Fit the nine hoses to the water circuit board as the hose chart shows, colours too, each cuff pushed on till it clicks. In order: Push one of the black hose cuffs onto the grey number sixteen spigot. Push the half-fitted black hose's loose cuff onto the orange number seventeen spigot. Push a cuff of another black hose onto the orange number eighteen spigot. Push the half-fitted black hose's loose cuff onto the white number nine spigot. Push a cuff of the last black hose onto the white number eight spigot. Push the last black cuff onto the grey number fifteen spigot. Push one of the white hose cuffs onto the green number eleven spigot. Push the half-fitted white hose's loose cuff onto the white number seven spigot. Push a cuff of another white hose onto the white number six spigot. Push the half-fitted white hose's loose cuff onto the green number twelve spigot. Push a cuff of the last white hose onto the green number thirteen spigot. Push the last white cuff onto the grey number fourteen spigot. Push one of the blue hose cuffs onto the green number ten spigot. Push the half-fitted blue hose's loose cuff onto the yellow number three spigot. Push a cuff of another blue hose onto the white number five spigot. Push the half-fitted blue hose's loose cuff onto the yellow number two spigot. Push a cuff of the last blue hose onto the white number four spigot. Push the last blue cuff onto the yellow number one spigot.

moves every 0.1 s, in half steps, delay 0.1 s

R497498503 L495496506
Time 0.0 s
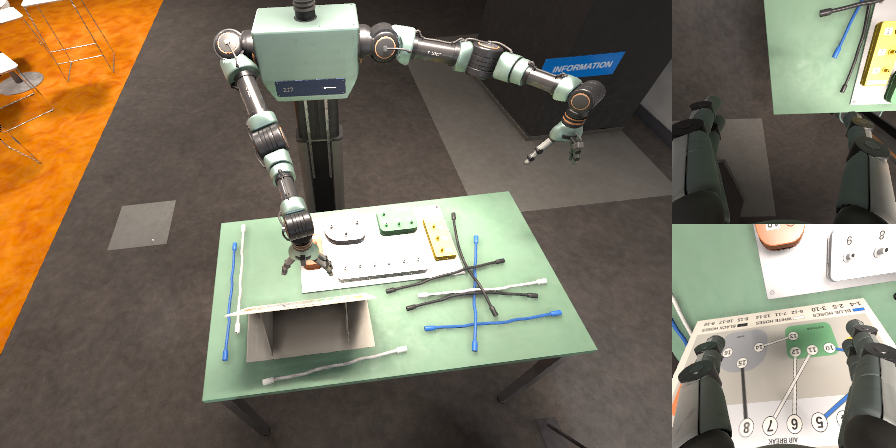C552 R469750402500600500600500503126t500425646i512574647m488574647e443681477 L670710479500600500400500497126t500575645i512426647m488426647e611651534

hold
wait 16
R494496503499500499500t500501500i500499500m500499500 L493500502t500499500i500501500m500501500
R479490494494500497500t500509500i500491500m500491500 L487512496501508499500t500491500i500509500m500509500
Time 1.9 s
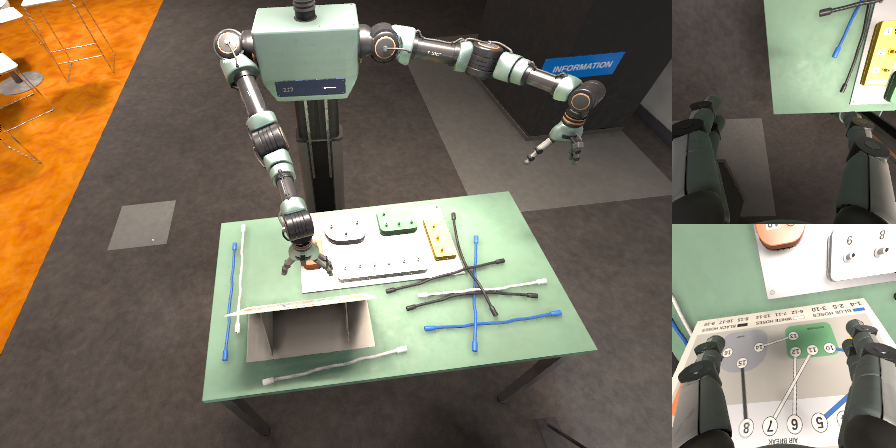C552 R469750402500600500600500503126t500425646i512574647m488574647e443681477 L670710480500600500400500497126t500575645i512426647m488426647e611651534

R455486483487502496500t500512500i500488500m500488500 L478528491503516497500t500488500i500512500m500512500
R435480476481502494500t500511500i500489500m500489500 L471542484504522496500t500489500i500511500m500511500
R424474476476502494500t500508499i500490499m500490499 L467550480505526494500t500492500i500511500m500511500
R416468479470502494500t500506500i500489500m500489500 L462558476505530494500t500493500i500511500m500511500
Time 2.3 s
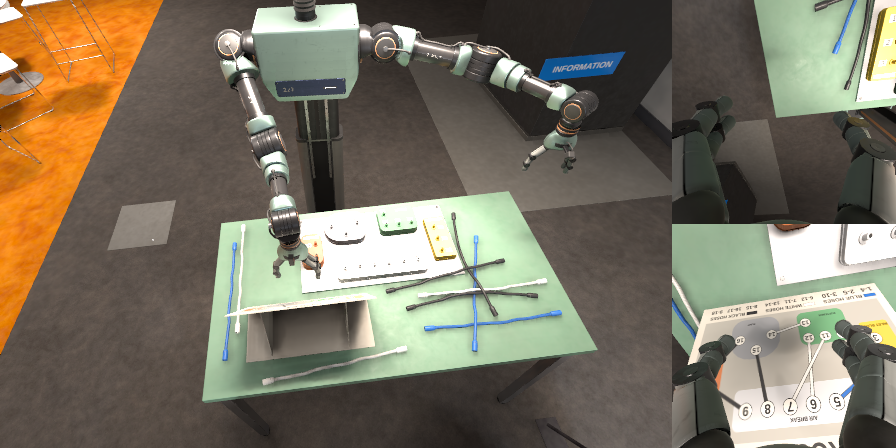C552 R460747398503599490600497502106t500437646i512561647m488561647e440687481 L667717476502600502400502509107t500563646i512439647m488439647e611654533

R413466482466504496500t500506500i500489500m500489500 L461562475505534494500t500494500i500511500m500511500
R415464489463504496500t500506500i500488500m500488500 L456566473505536494500t500494500i500511500m500511500
R421462495463504496500t500507499i500489496m500489496 L456566473507534493500t500494500i500511497m500511497
R425462502462502497500t500508500i500489492m500489492 L456568473505534491500t500493500i500511493m500511493
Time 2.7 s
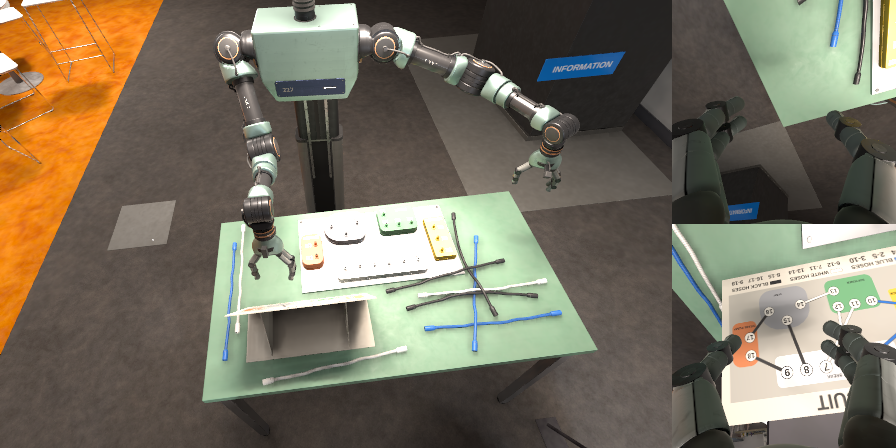C552 R443740394506594467600494500085t500445646i512547647m488547647e432699490 L659731471507600506406505533086t500555646i512452647m488452647e608664532

R432460506462502500500t500508500i500487485m500487485 L456564473505534491500t500492500i500512487m500512487
R438460511463502501500t500509497i500488487m500488487 L459558476504532493500t500491497i500512486m500512486
R440458515462504503500t500509494i500489492m500489492 L462552479504528493500t500491494i500511491m500511491
R447458519462504503500t500509490i500490497m500490497 L473536486503522494500t500491491i500510496m500510496
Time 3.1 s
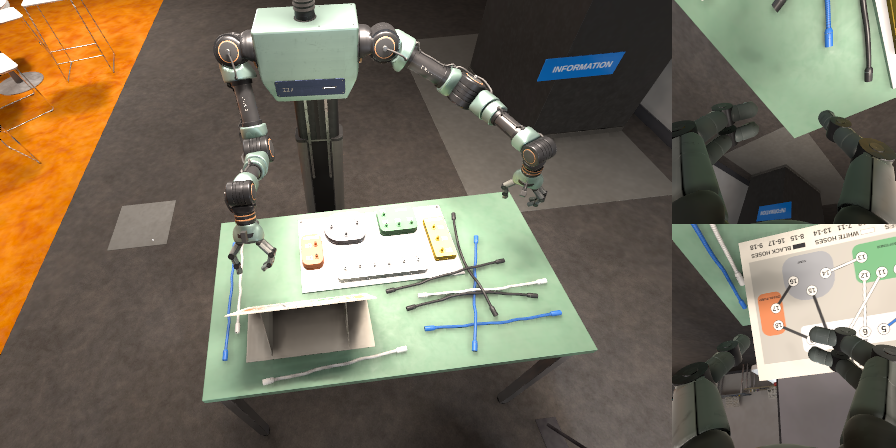C552 R430732395505582443600494501058t500455644i512531632m488531632e425709502 L651744465514599507416508554060t500545645i512468633m488468633e603675529

R449458523462502503500t500513486i500494499m500494499 L478526491503516497500t500490488i500509499m500509499
R453456527462502503500t500511490i500495500m500495500 L487512496501508499500t500489489i500506499m500506499
R454454529463504504500t500508494i500495500m500495500 L493504502t500491492
R457452531463504504500t500505498 Lt500493497
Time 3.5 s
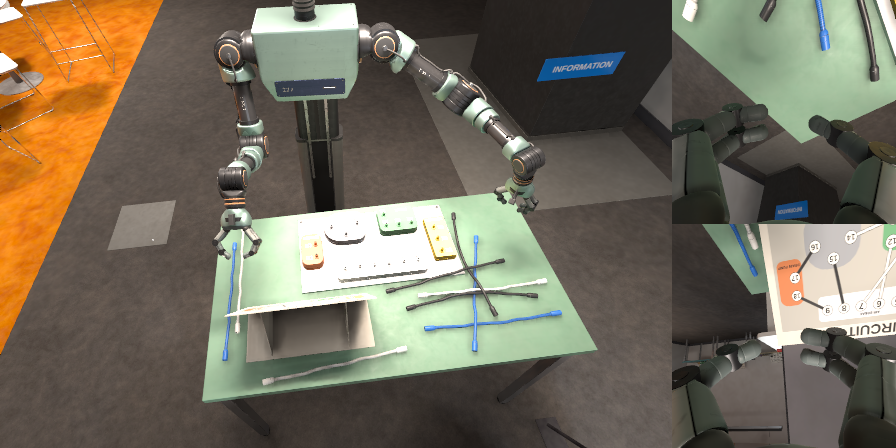C552 R420723399502564423600497500036t500470630i512523631m488523631e418715515 L648749463517598507422509562037t500532631i512477631m488477631e599680528

R460452534463504504500t500505500 Lt500494499i500501500m500501500
R460450537462504506500t500506500 Lt500495500
R461446540461506507500t500504500 Lt500495500
R465446541463504507500t500505498i500497498m500497498 Lt500494499i500502499m500502499
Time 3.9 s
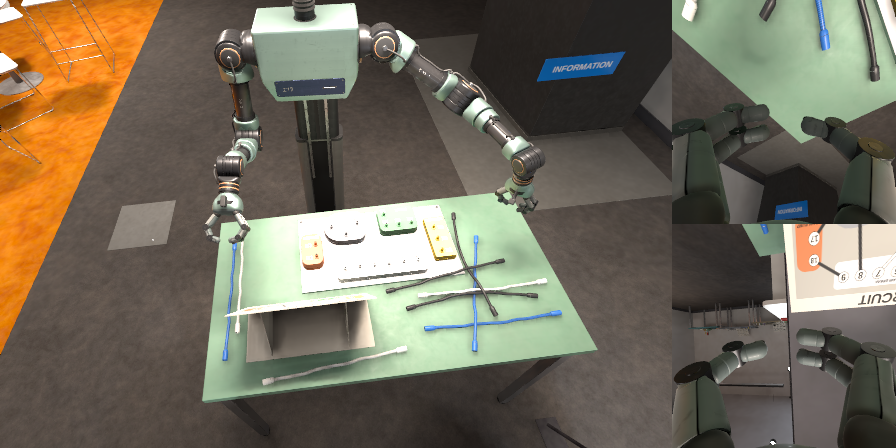C552 R412712405497542409600500497027t500476630i512520631m488520631e410718530 L648749463517598507422509561029t500525629i512478630m488478630e599680528

R469446542463504507500t500500499i500499500m500499500 Lt500500499i500501500m500501500
R473450541466502507500t500503499i500497499m500497499 Lt500500501i500500501m500500501
R479456535471502508500t500501501i500501501m500501501 Lt500501501i500499501m500499501
R486464527478500507500
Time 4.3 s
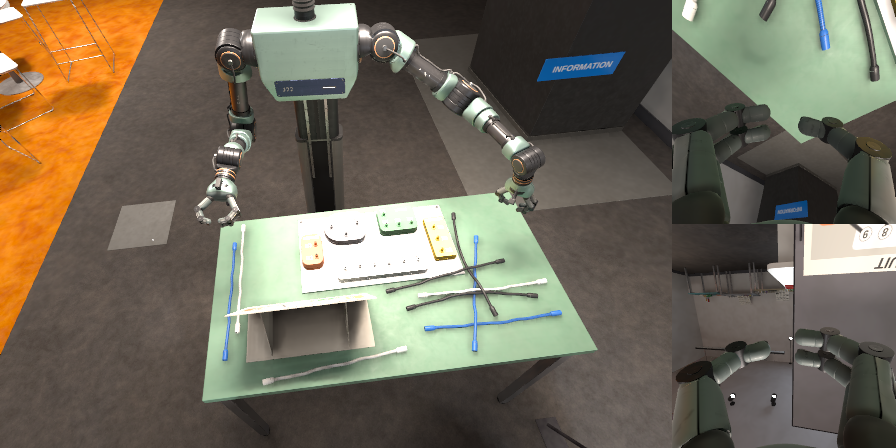C552 R406701413494519402600505495022t500479628i512518630m488518630e402718544 L648749463517598507422509561027t500523629i512479631m488479631e599680528

R489472520482500505500
R493484510
hold
R497498503
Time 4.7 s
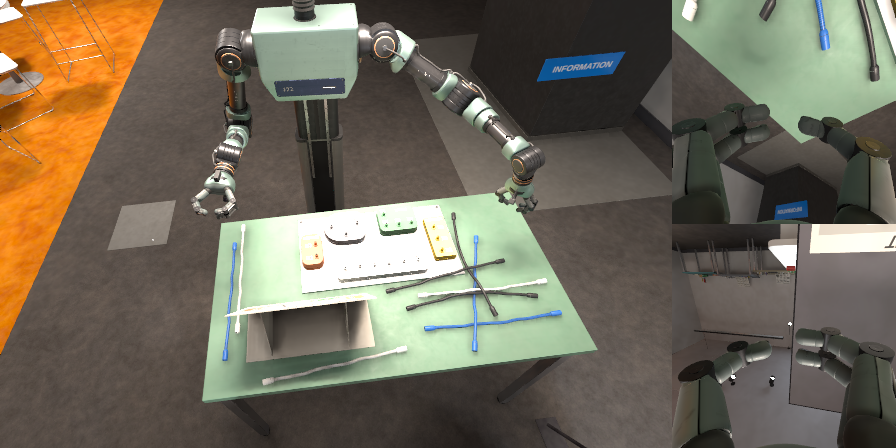C552 R405696416493509401600507494023t500479629i512519631m488519631e398716549 L648749463517598507422509561027t500523630i512478631m488478631e599680528

hold
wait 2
R494498503 L497494503
R494498503 L496494504
R494498503 L496494504
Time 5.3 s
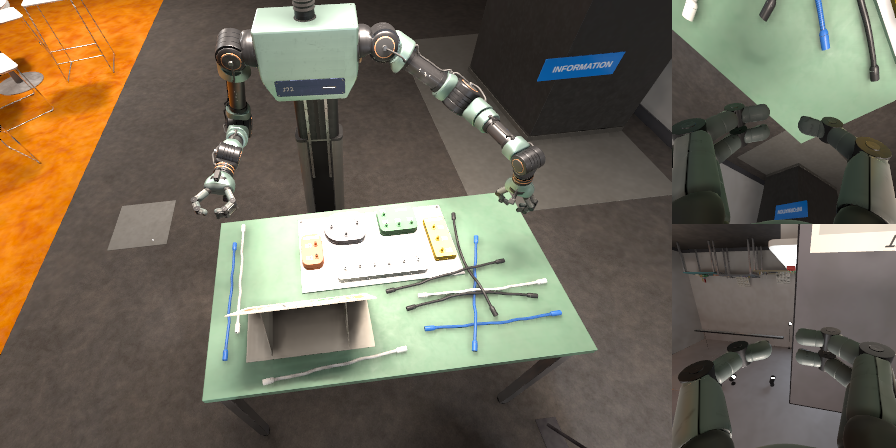C552 R404696417493509401600507494023t500479629i512519631m488519631e398716549 L648749463517598507422509561027t500523630i512478631m488478631e599680528

hold
R497498503
hold
B503501501
B512504505
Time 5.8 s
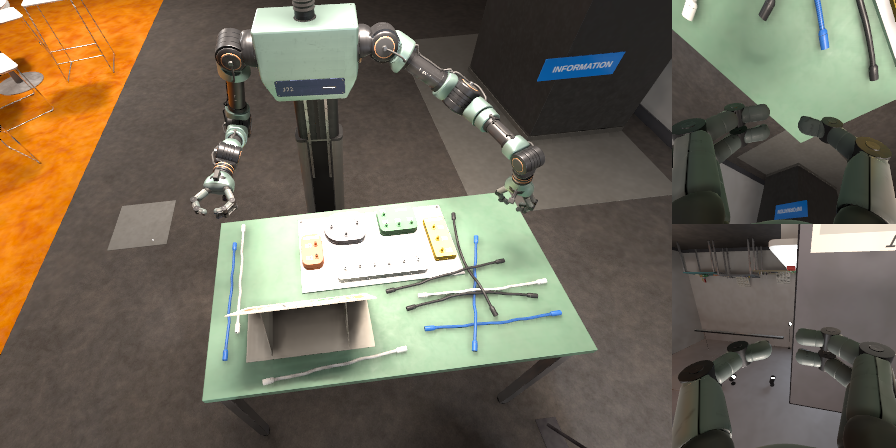C552 R404696417493509401600507494023t500479629i512519631m488519631e397716549 L648749463517598507422509561027t500523630i512478631m488478631e600680528

B527508511
B542512517
B551515521
B552516521
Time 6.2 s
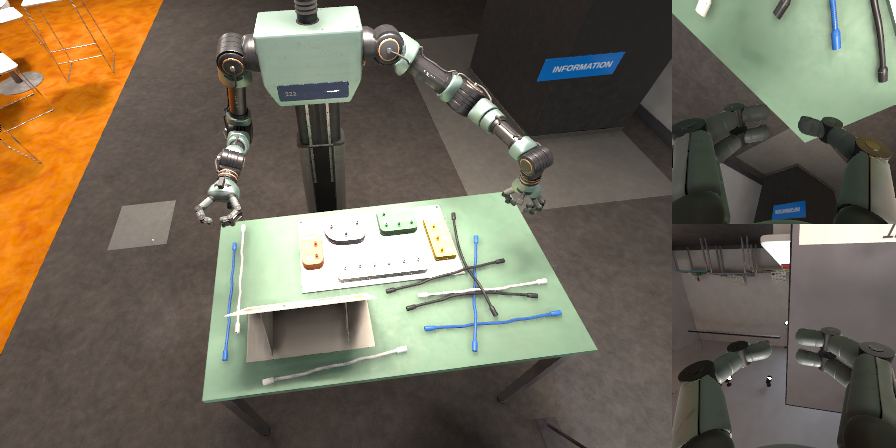C552 R412695404497509400600507498023t500479629i512519631m488519631e401716538 L654748459517598507419509558027t500523630i512478631m488478631e603680522

B547515519
B536511515
B520506509
hold
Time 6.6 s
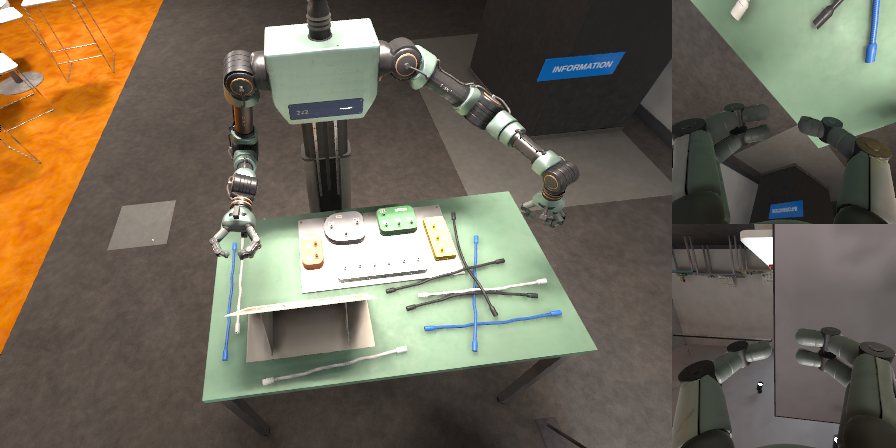C552 R428697380502510400600507503023t500479629i512519631m488519631e408716515 L667750448516598509416508554027t500523630i512478631m488478631e612680511

hold
hold
hold
R502504489500500500500
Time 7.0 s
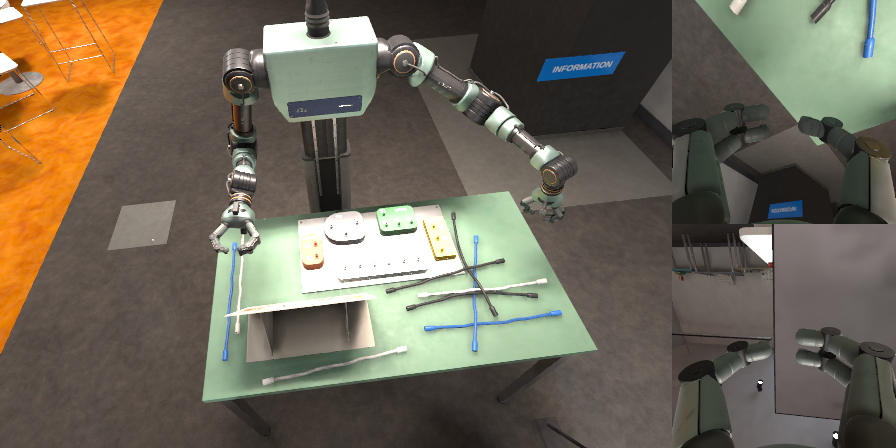C552 R427695383502509400600507503023t500479629i512519631m488519631e408716514 L665748451516598508417509554027t500523630i512478631m488478631e613679511

L501504493500500500500
L500498500
hold
hold
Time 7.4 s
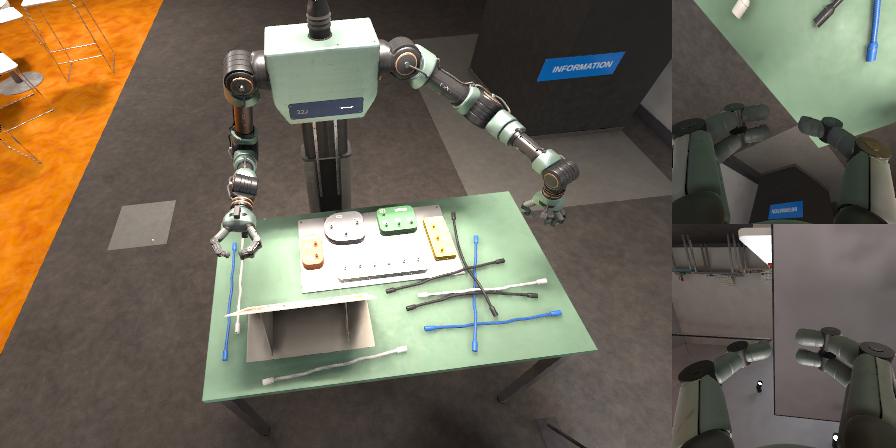C552 R428696381502509400600507503023t500479629i512519631m488519631e409716513 L666749449516598509416509554027t500523630i512478631m488478631e612680510

hold
L488512495501508499500
L480530487503516497500
L469544480504522496500
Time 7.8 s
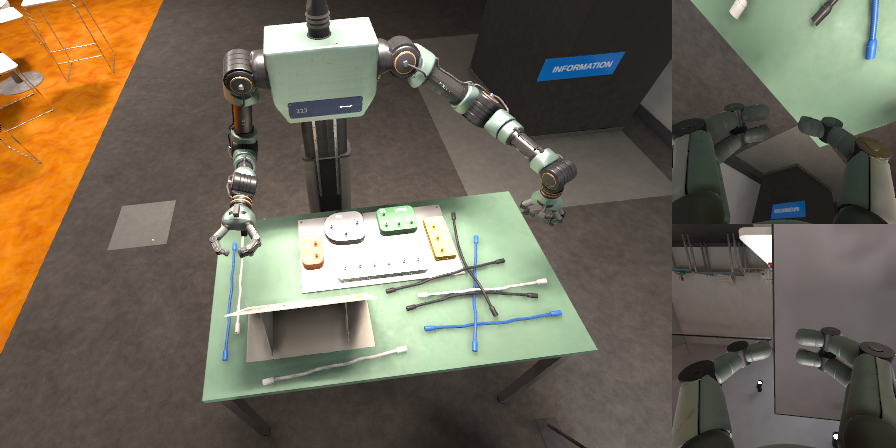C552 R427696382502509400600507503023t500479629i512519631m488519631e409716513 L665751449517598508419509557027t500523630i512478631m488478631e612680510

L464546480504526493500
L457554479505532491500
L455560478505534491500
L452562475505536491500
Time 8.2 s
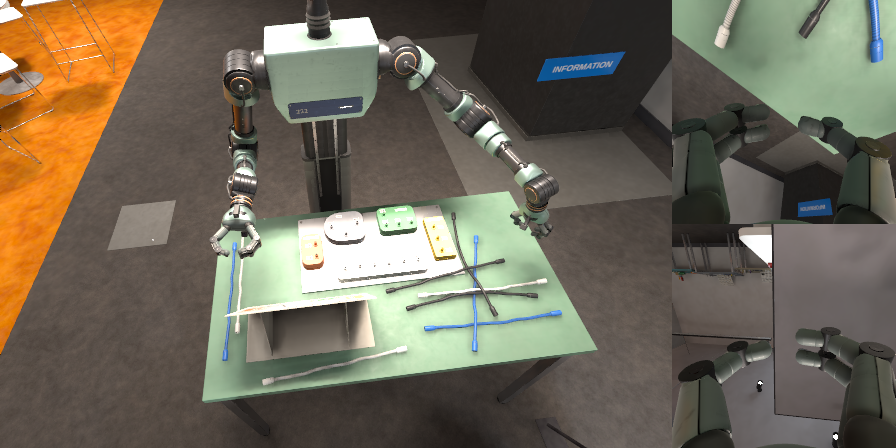C552 R427696382502509400600507503023t500479629i512519631m488519631e409716513 L658761444523597508432510572027t500523630i512478631m488478631e607688508

L451562474505536491500
L451560476505536491500
L450558478504534490500
L454550482504530490500
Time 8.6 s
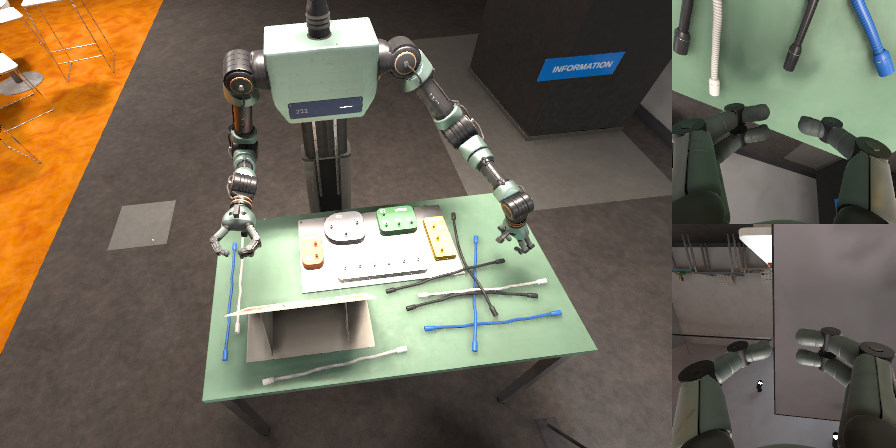C552 R427696382502509400600507503023t500479629i512519631m488519631e409716513 L649774439530595505453511588027t500523630i512478631m488478631e597697505

L457544485505528491500
L467532489504522493500
L476524491501516496500
L487512496
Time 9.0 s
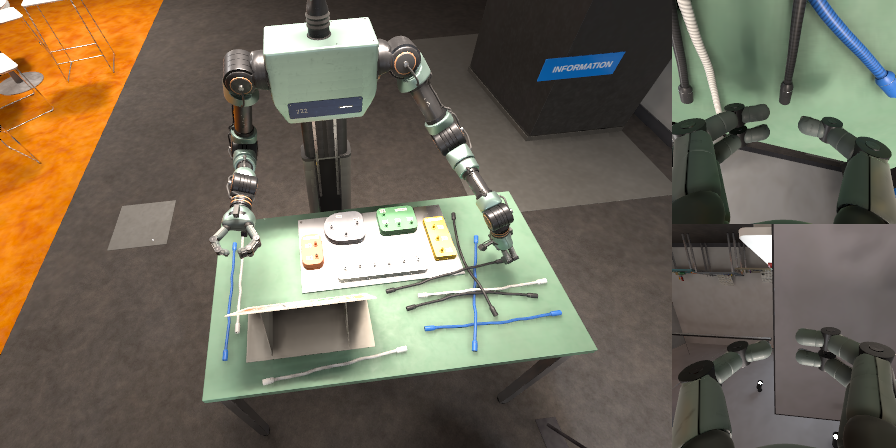C552 R427696382502509400600507503023t500479629i512519631m488519631e409716513 L641783435536593501470510595027t500523630i512478631m488478631e589703504

L494504500500502500500
hold
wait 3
L501496501
hold
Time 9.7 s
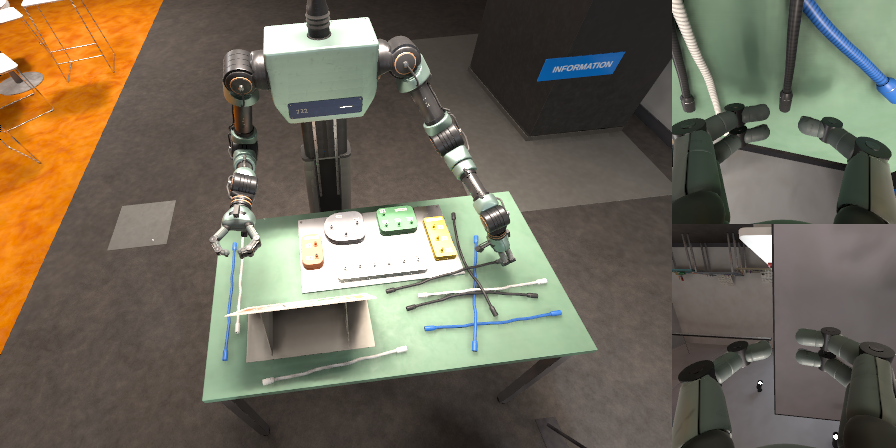C552 R427696382502509400600507503023t500479629i512519631m488519631e409716513 L640784435537593501472510595027t500523630i512478631m488478631e588704503

hold
L499498501
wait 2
L503510503499502501500
L506524503497504503500
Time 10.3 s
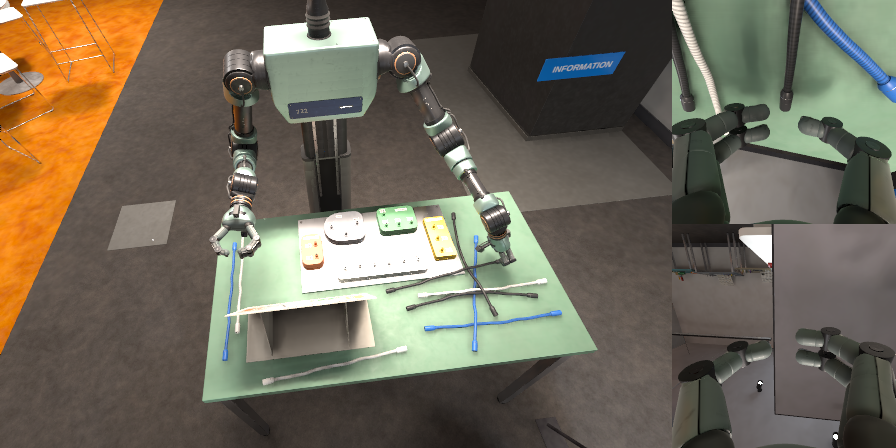C552 R427696382502509400600507503023t500479629i512519631m488519631e409716513 L640784435537593501472510595027t500523630i512478631m488478631e588704503

L509536502496504504500
L509538502496504504500
L506534503
L501524501
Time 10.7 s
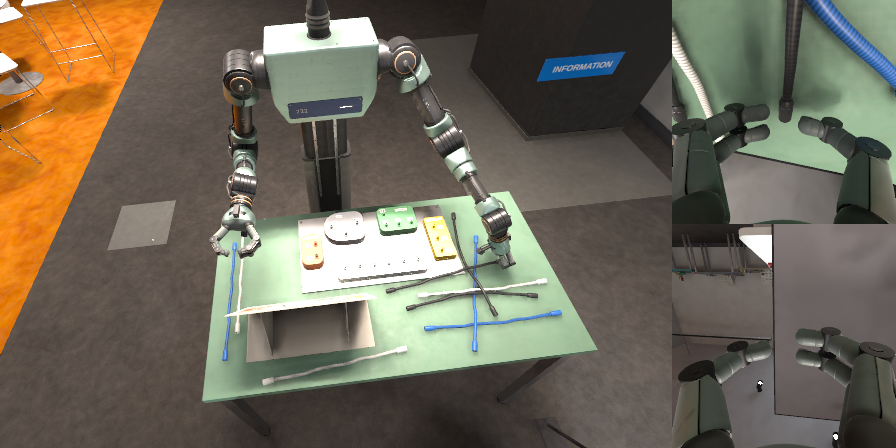C552 R427696382502509400600507503023t500479629i512519631m488519631e409716513 L642791435534594498474511596027t500523630i512478631m488478631e587704500

L500518503
L501512501
hold
hold
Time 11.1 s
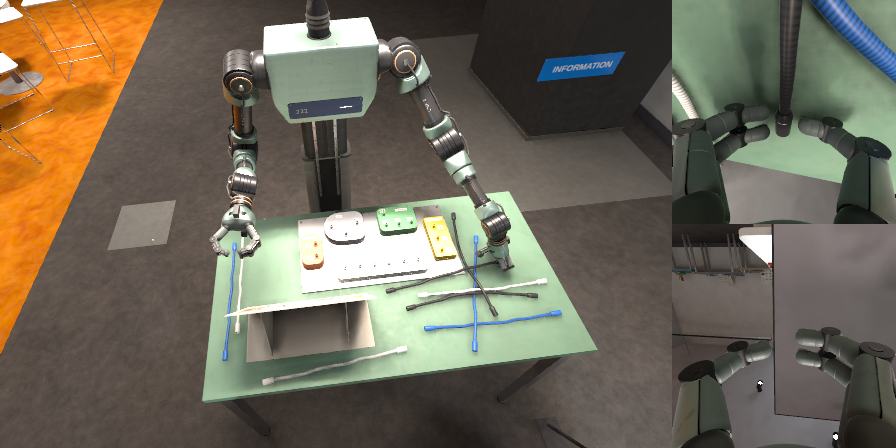C552 R427696382502509400600507503023t500479629i512519631m488519631e409716513 L643796435534594498474511596027t500523630i512478631m488478631e586703496

hold
hold
Lt500497500i500503500m500503500
Lt500495500i500505500m500505500
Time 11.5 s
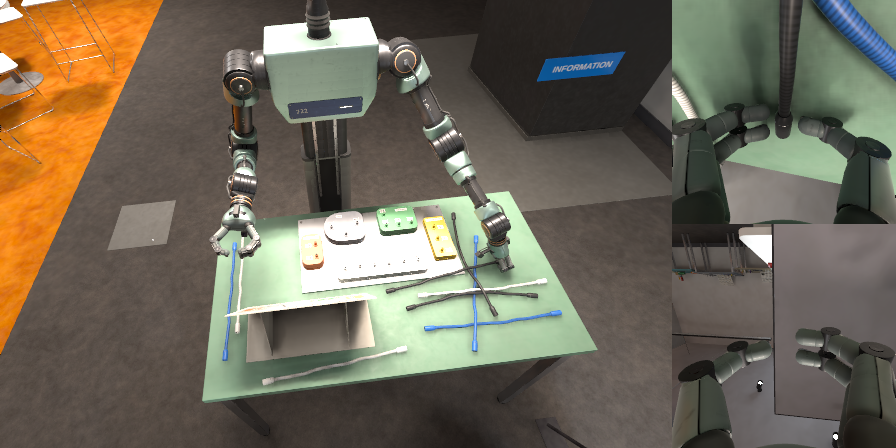C552 R427696382502509400600507503023t500479629i512519631m488519631e409716513 L643796435534594498475512596027t500523630i512478631m488478631e586703496

Lt500495500i500505500m500505500
Lt500496500i500506500m500506500
Lt500497500i500506500m500506500
Li500506500m500506500
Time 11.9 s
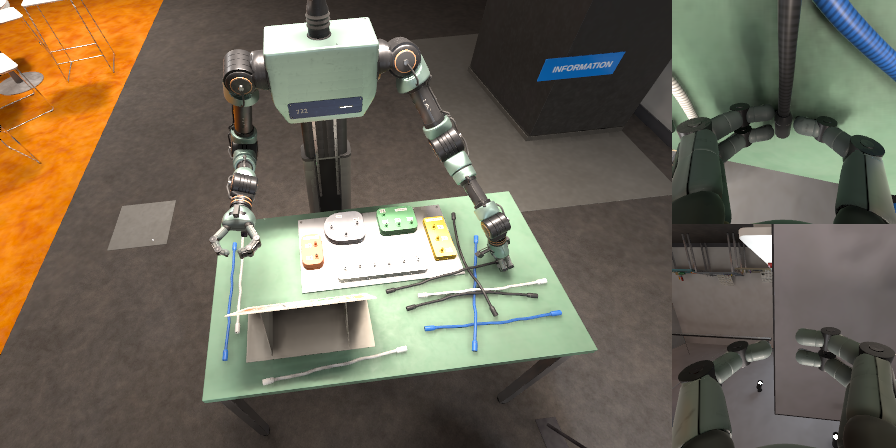C552 R427696382502509400600507503023t500479629i512519631m488519631e409716513 L643796435534594498475511596017t500517630i512484631m488484631e586703496

Lt500502500i500501500m500506500
Lt500497497i500504498m500503498
Lt500490493i500508495m500507495
Lt500484490i500512493m500510493
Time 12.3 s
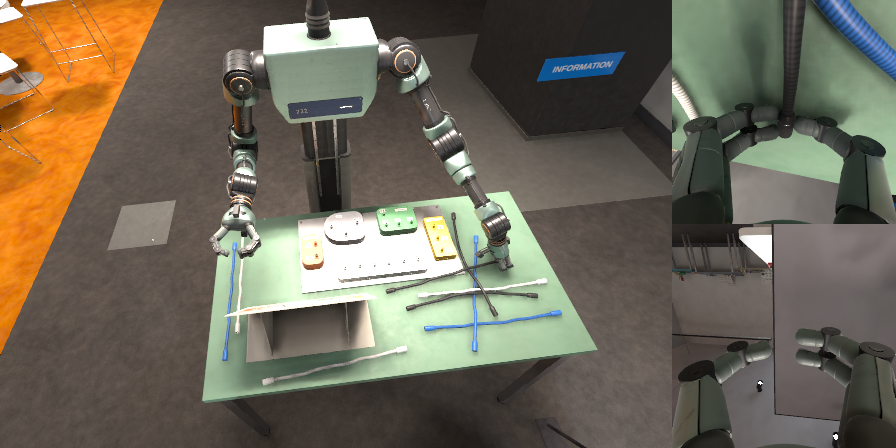C552 R427696382502509400600507503023t500479629i512519631m488519631e409716513 L643796435534594498475512596013t500518630i512487631m488488631e586703496

Li500512493m500511493
L497490503t500485492i500513493m500513493
L496482502t500488494i500511494m500511494
L496466502t500490495i500509495m500509495
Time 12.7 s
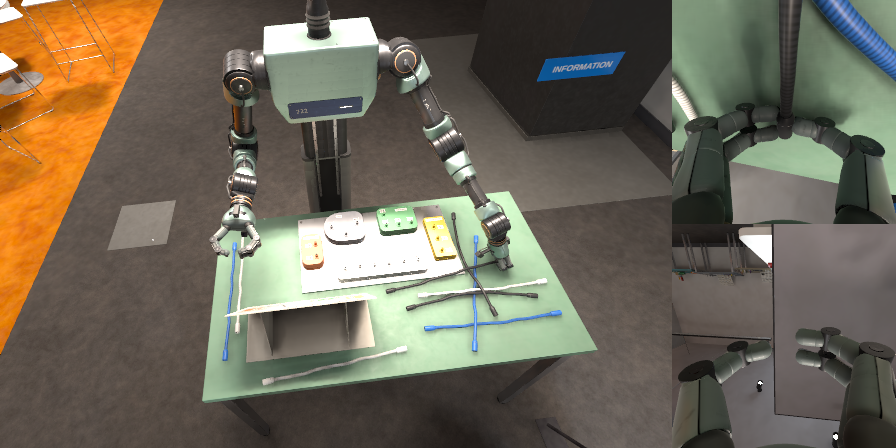C552 R427696382502509400600507503023t500479629i512519631m488519631e409716513 L643796435534594498474511596010t500515628i512488630m488488631e586704497

L494454503
L494450503
L493456502t500489494i500511494m500511494
L496470502
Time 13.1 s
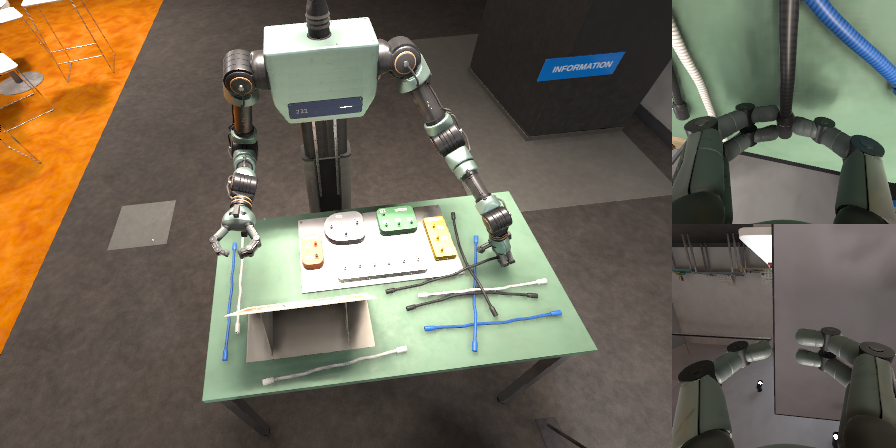C552 R427696382502509400600507503023t500479629i512519631m488519631e409716513 L642788435534594498475512596010t500515628i512487631m488488631e588704503

Lt500490495i500510495m500510494
hold
hold
L488496510499498507500
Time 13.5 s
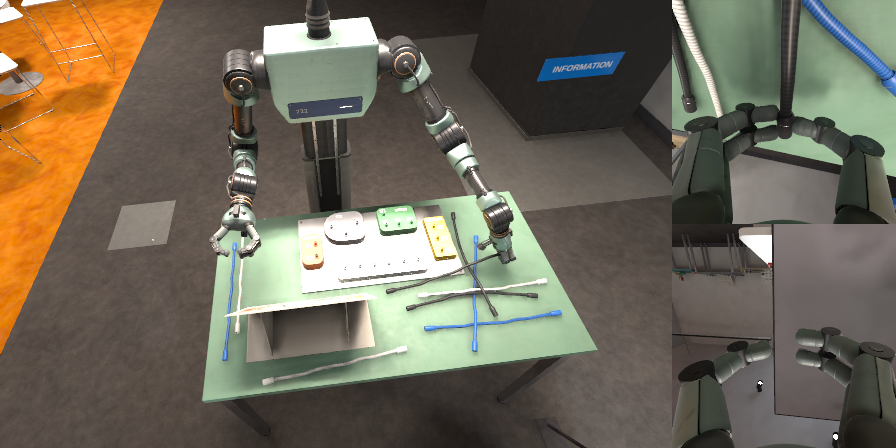C552 R427696382502509400600507503023t500479629i512519631m488519631e409716513 L641785435534594498475512596010t500515629i512487631m488488631e590703505

L475496521498496517500
L466496531498494523500
L456494536498494528500
L447492543500496533500
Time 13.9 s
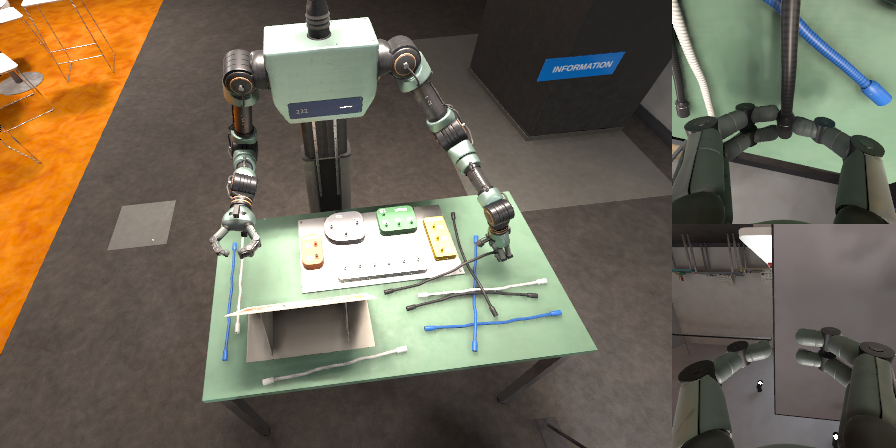C552 R427696382502509400600507503023t500479629i512519631m488519631e409716513 L637784438525597498471510595010t500515629i512487631m488488631e592702509

L440488545497496535500t500489494i500511494m500511493
L435486546497496538500t500487493i500512493m500512492
L433482549497498538500t500486492i500514492m500513491
L431480551497498538500
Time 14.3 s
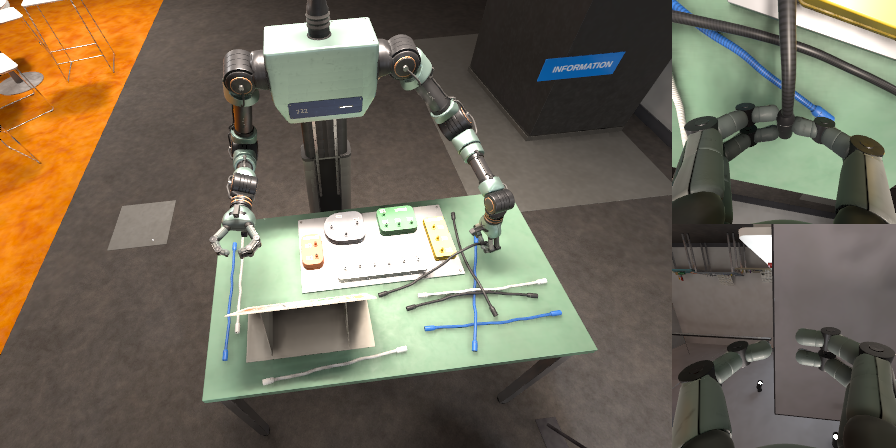C552 R427696382502509400600507503023t500479629i512519631m488519631e409716513 L625783447502600497467504594010t500515628i512488631m488488631e597699520

L431478551496498537500t500486493
L435478549497496535500
L445480542497496530500
L456482533498496526500
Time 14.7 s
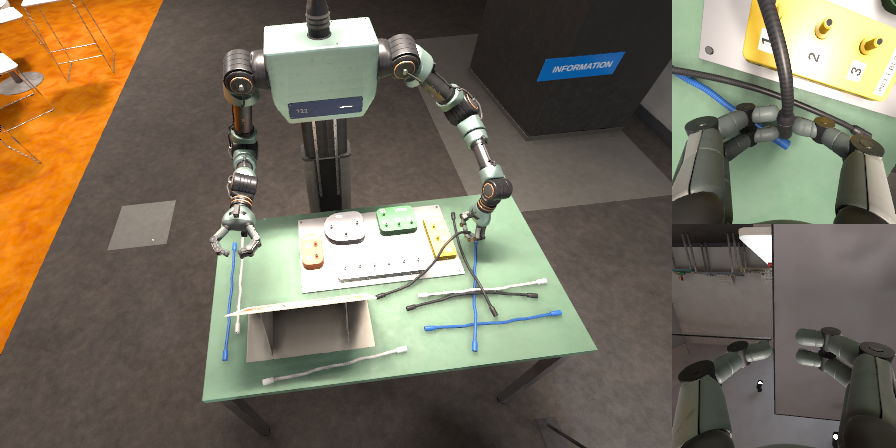C552 R427696382502509400600507503023t500479629i512519631m488519631e409716513 L611779457477597495465497594010t500515629i512488631m488488631e603691530

L468484522498496517500t500488493i500512493m500512492
L481490512499498510500t500489495i500511494m500511493
L492496506t500491496i500510495m500510494
L497498503500500503500
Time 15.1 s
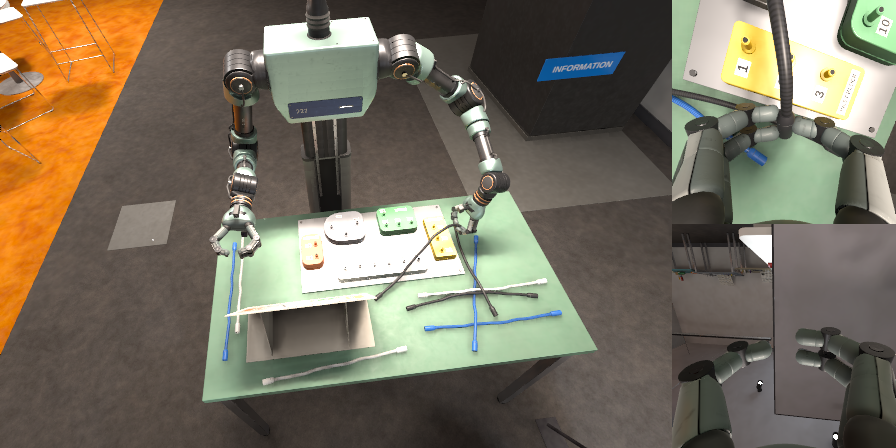C552 R427696382502509400600507503023t500479629i512519631m488519631e409716513 L604776462465593493464493593010t500515629i512488631m488488631e606686535

hold
hold
hold
B494496500
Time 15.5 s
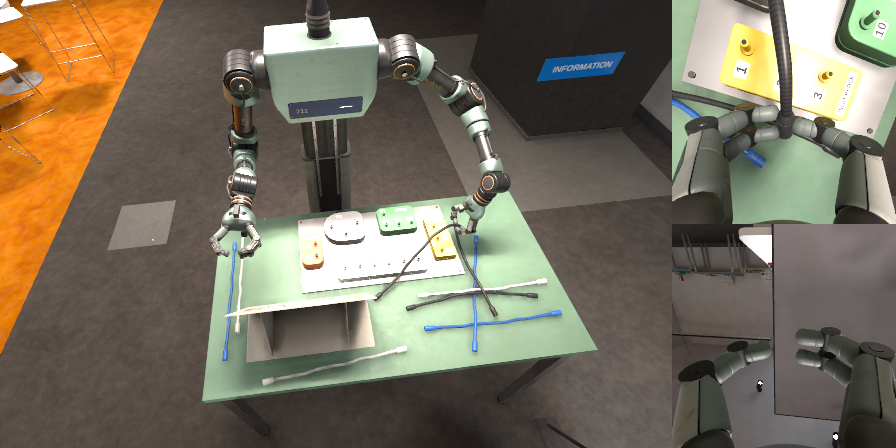C552 R427696382502509400600507503023t500479629i512519631m488519631e409716513 L604776462464593493464493593010t500516629i512488631m488488631e606686535

B482488500
B469480500
B458473500
B451469500
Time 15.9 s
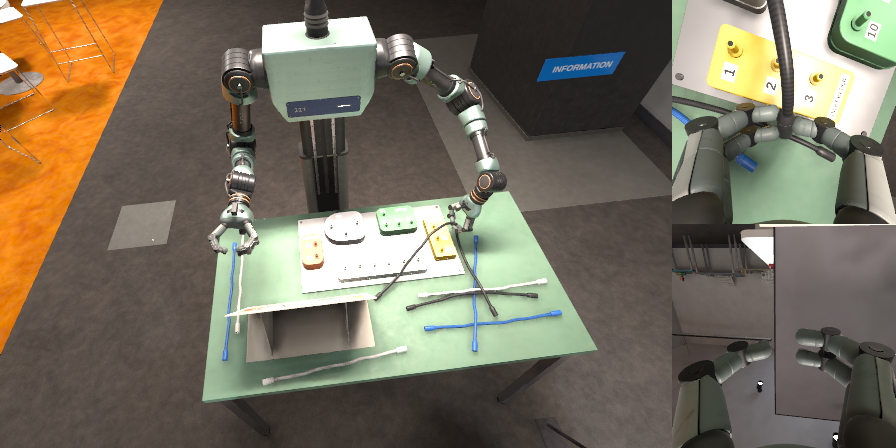C552 R424697386502509400600507503023t500479629i512519631m488519631e403716519 L600777466463593494464492593010t500516629i512488631m488488631e602686541

B447466500
B450467500
B454470500
B463476500
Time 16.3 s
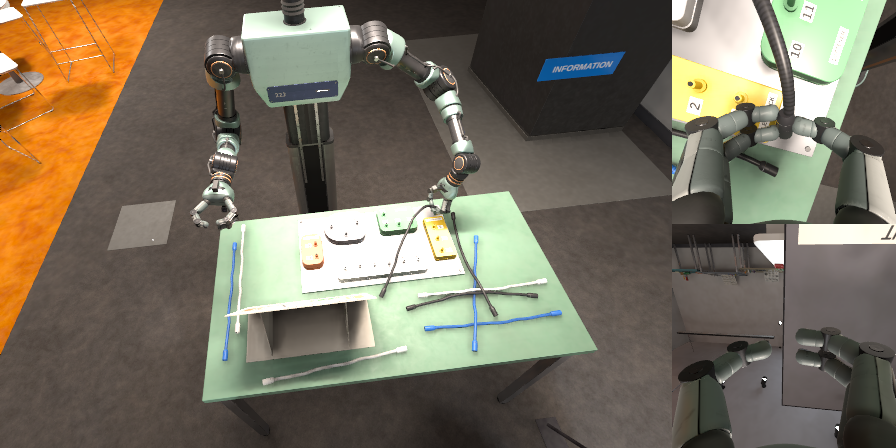C552 R406696408502508400600507503023t500479629i512519631m488519631e388716538 L583776488464593493464493593010t500516629i512488631m488488631e586686560

B474484500
L503502497500500500500 B487492500
hold
hold
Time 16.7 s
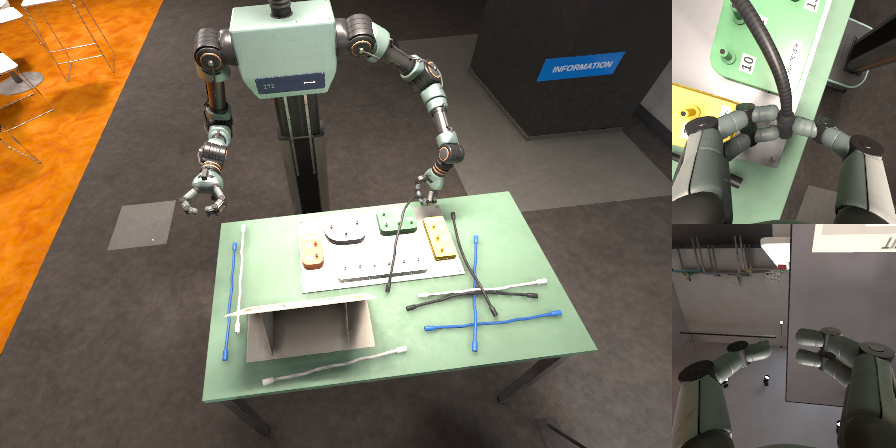C552 R397696418502508400600507503023t500479629i512519631m488519631e380716549 L574775498464593492464494593010t500516629i512488631m488488631e577686570

hold
hold
hold
hold
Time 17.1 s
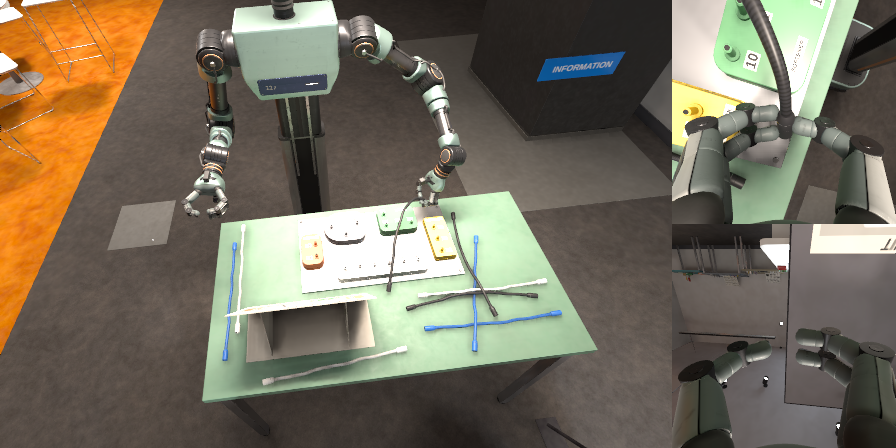C552 R399696416502509400600507503023t500479629i512519631m488519631e380716548 L576777497464593493464493593010t500516629i512488631m488488631e578686570

hold
hold
hold
hold
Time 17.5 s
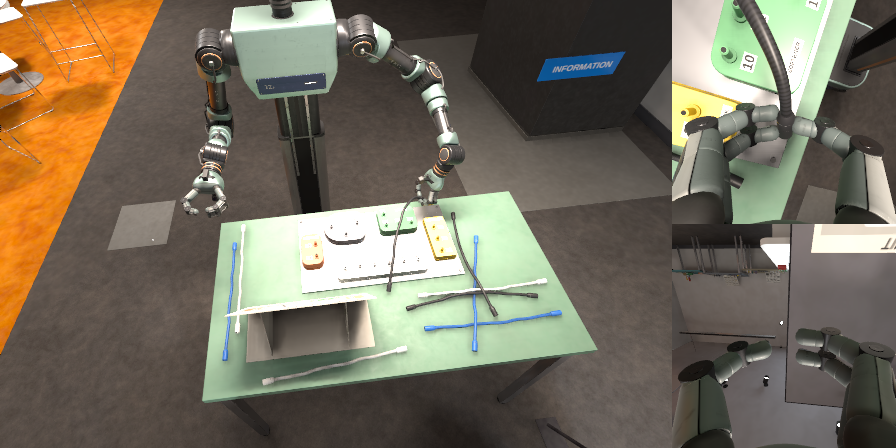C552 R398696417502509400600507503023t500479629i512519631m488519631e380716549 L575776497464593493464493593010t500516629i512488631m488488631e578686570

hold
L476496494496498504500i500511493
L453496486492496509500
L433496479489494515500
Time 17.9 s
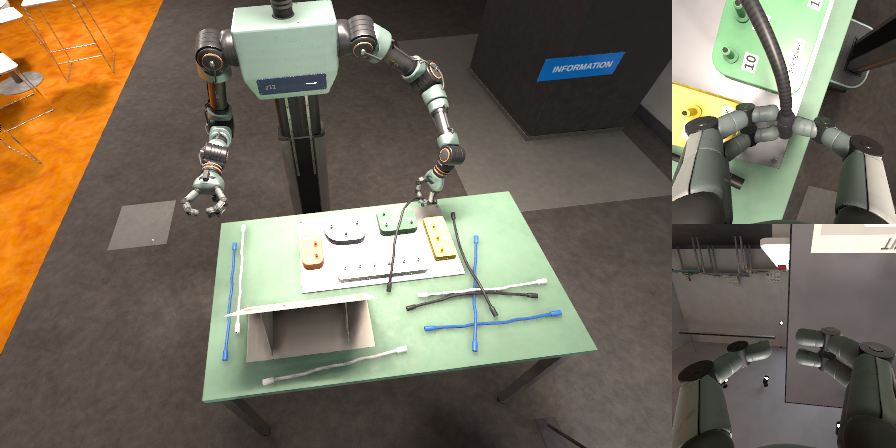C552 R399696417502509400600507503023t500479629i512519631m488519631e380716549 L574776497463593492463493593010t500516629i512488631m488488631e577686570

L423496475487492518500
L411494470485490519500
L402492467482490522500
L398488469482490522500
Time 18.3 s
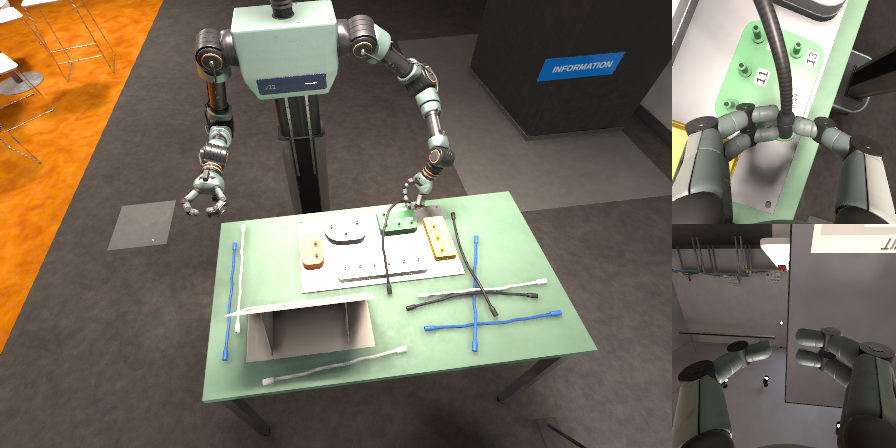C552 R399696417502509400600507503023t500479629i512519631m488519631e380716549 L558776491454587482459497591010t500516629i512488631m488488631e573691573

L395490469481488523500
L396490472481486523500
L396490472481486523500
L396490474481486523500
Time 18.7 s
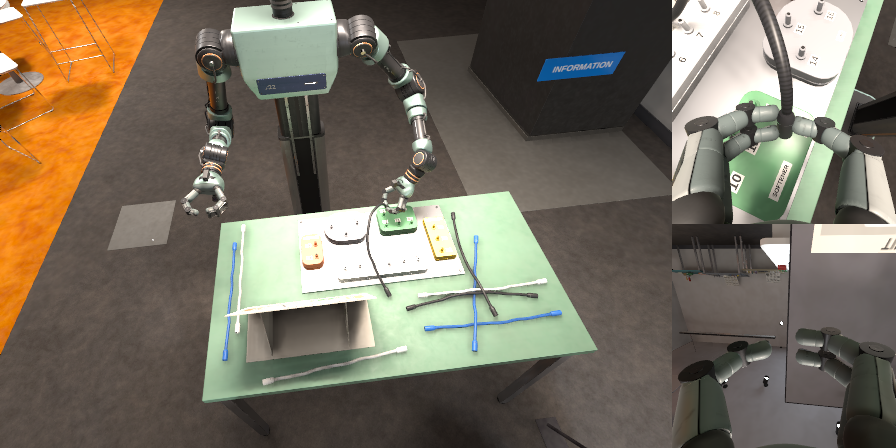C552 R398696417502509400600507503023t500479629i512519631m488519631e380716549 L538774484443575468452501587010t500516629i512488631m488488631e563699576

L397492476482486522500
L393492477484484523500
L393492477484484523500
L394494479484484520500
